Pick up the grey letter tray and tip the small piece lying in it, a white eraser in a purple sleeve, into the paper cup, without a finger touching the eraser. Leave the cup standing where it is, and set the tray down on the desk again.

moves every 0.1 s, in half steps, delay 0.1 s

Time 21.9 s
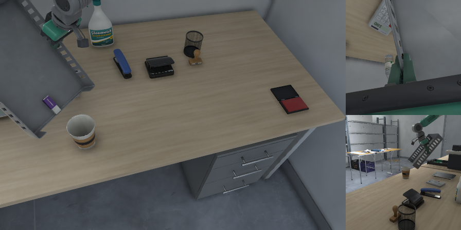C553 R417647420449583522455497411003e391546441

R568482472517498537500
R566484471517498537500
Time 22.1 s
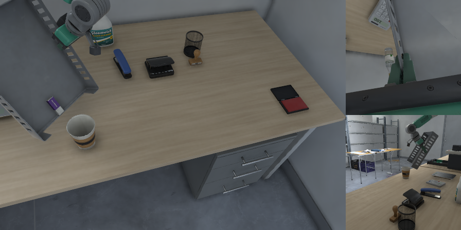C553 R423645417439575528456497410003e402549432

R564486473515498537500
R558488473518498535500
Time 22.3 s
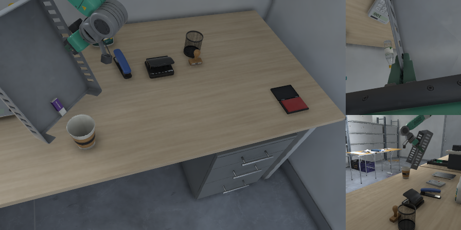C553 R430644414431565532456498410003e413553425

R554490471518500535500e621530452
R552494471517500537500e632524457
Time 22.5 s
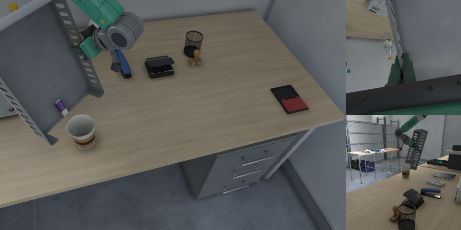C553 R435643412424554536457499410003e424557421

R552496469515498537500e632528470
R549500472514498534500e635530482
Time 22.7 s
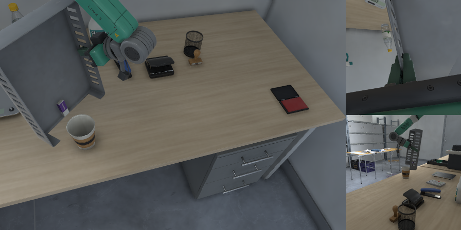C553 R440642409418541540456500410003e438559417

R542502476511498531500e629524492
R532502481507498523500e608516498
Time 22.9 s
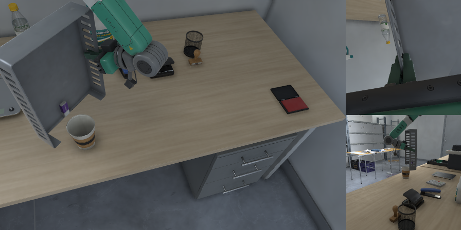C553 R445642407414530542456501410003e450562416

R521502486503498516500e575512502
R509500492
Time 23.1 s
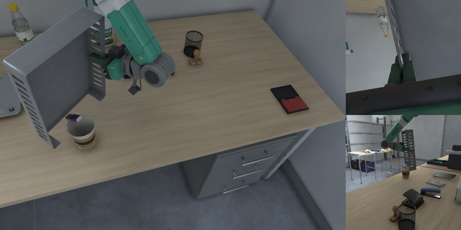C553 R448643405412523543457501410003e458563417

hold
hold
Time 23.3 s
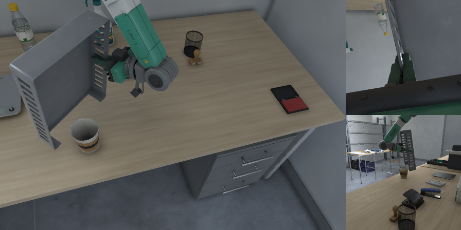C553 R449643404412521542457500410003e460564417

hold
R504494501496500499500
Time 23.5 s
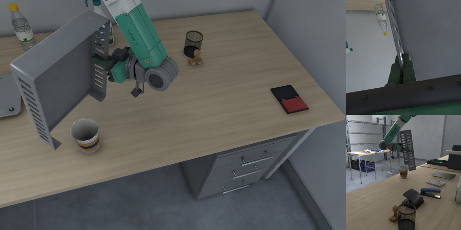C553 R449643404412521542457500410003e459564416

R511490506494500494500
R524484510490500486500
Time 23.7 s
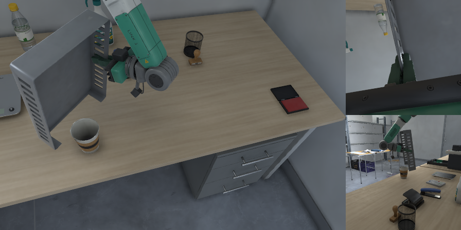C553 R449642405412523542457500410003e458562416

R535482514486502479500
R547482518482504471500
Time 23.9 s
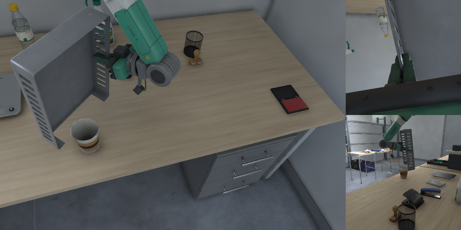C553 R452641406413529541457500410003e455557414

R554486520480506466500e460442489
R560490522478506465500e463450492
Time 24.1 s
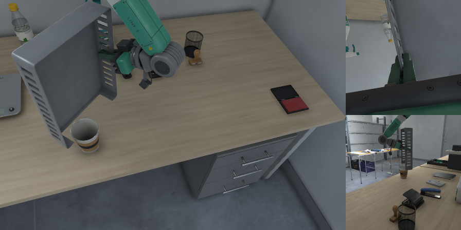C553 R456639408418540540456499410003e451552413

R563496521477508467500e468460496
R566502522479510468500e471472499
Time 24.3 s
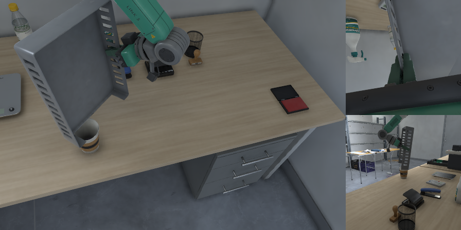C553 R462639410424553538454498411003e448548413

R571506521479512468500e479482499
R577512523477512467500e478486501
